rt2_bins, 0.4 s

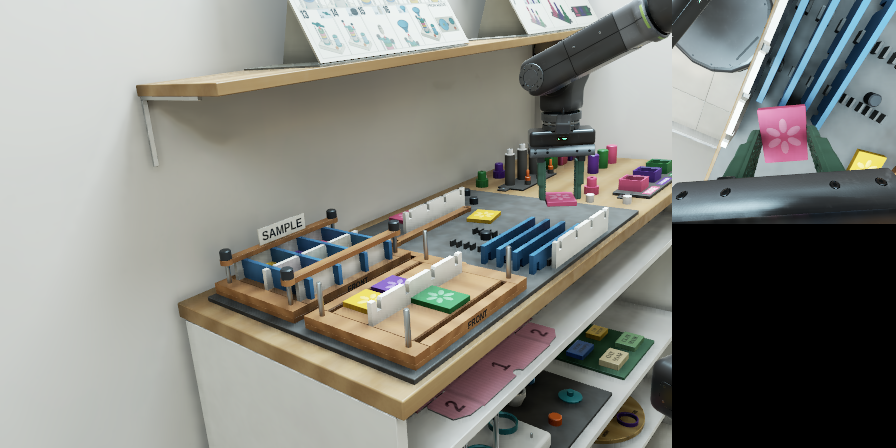R 446 46 94, 0 -1 -100, 59 81 0, 51. Base. Camera -386 845 414, 88 -36 -30, -40 -91 -9

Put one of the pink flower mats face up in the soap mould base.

0 98 196 146 127 127 168 144 128 128 128
